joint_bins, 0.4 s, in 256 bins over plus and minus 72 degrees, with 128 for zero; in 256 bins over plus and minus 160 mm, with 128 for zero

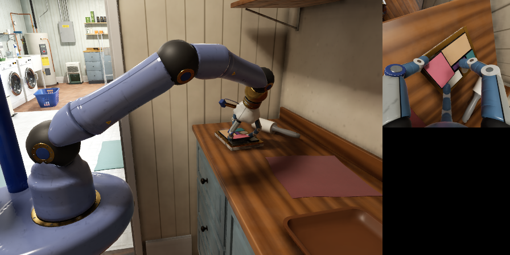R joints 25 54 44 68 -4 60 -17, 662 105 60, 9 52 -85, 92 28 26, 71, tips 0 -47 147, 31 18 145, -40 25 147. Torso joints 474. Base. Camera 102 -636 409, 41 84 -34, 90 -44 -2

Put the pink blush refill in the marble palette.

127 129 127 126 128 129 128 99 128 128 128 128 128 128 128 128 128 128 128 128 128
